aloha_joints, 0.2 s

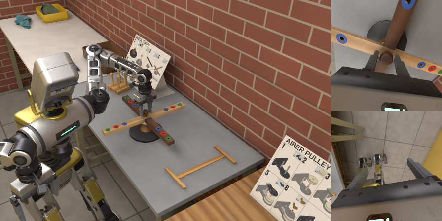R joints -9 122 34 115 -51 95 -140, 322 -297 285, 0 0 -100, 0 -100 0, 110. L joints 65 143 -71 135 106 -78 160, 128 466 128, 0 0 -100, 25 97 0, 44. Torso joints 357. Base. Camera 1026 -633 1093, -48 68 -56, 81 58 1
[1.133, 2.489, -1.246, 2.362, 1.848, -1.361, 2.789, 0.40, -0.150, 2.137, 0.601, 2.013, -0.888, 1.658, -2.450, 1.00, 0.357, 0.000, 0.000, 0.000]

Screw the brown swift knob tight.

[1.133, 2.489, -1.247, 2.362, 1.847, -1.361, 2.788, 0.05, -0.151, 2.138, 0.602, 2.013, -0.888, 1.658, -2.450, 1.00, 0.357, 0.000, 0.000, 0.000]
